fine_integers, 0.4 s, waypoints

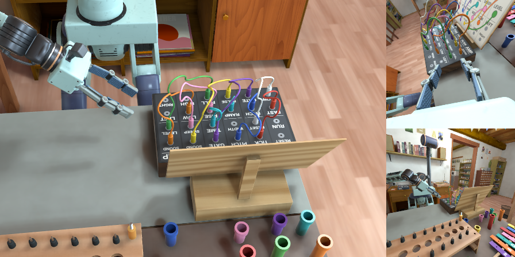R 435 68 156, 14 78 -61, 99 -17 0, 60. Base. Camera 1192 105 933, -64 11 -76, 11 99 5
43487,6778,15619,-18336,-15477,-9071,6017,0,0,0

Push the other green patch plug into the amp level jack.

42720,2362,17445,-18308,-15485,-9021,6000,-18,-15,0
